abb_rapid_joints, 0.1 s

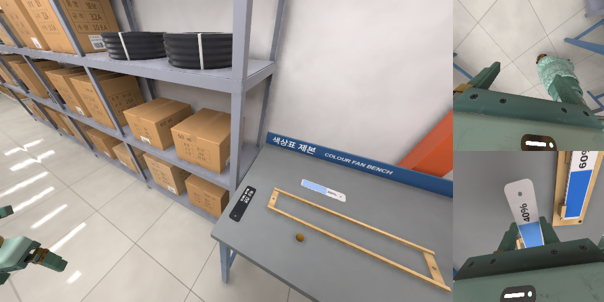R joints 70 116 -108 73 134 -66 -92, 77 -748 88, 0 0 -100, -84 54 0, 45. L joints 27 91 -37 124 109 -92 62, 327 418 127, 0 0 -100, 0 -100 0, 110. Torso joints 367. Base. Head -11 39. Camera 139 -17 575, 76 -15 -63, -20 -98 0
T_ROB_R: MoveAbsJ [70.2,115.7,-107.8,72.5,134.3,-65.8,-92.4], vmax, fine, tool0;
T_ROB_R: g_MoveTo 45.1;
T_ROB_L: MoveAbsJ [26.9,90.8,-36.5,124.4,109.4,-92.2,62.4], vmax, fine, tool0;
T_ROB_L: g_MoveTo 110.0;
Set_torso [367.2];
Set_base [0.0,0.0,0.0];
Set_head [-11.5,39.0];

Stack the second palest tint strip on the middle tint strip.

T_ROB_R: MoveAbsJ [70.1,115.6,-107.8,72.5,134.3,-65.8,-92.4], vmax, fine, tool0;
T_ROB_R: g_MoveTo 37.1;
T_ROB_L: MoveAbsJ [26.9,90.9,-36.5,124.4,109.3,-91.9,62.3], vmax, fine, tool0;
Set_base [1.4,6.1,-4.2];
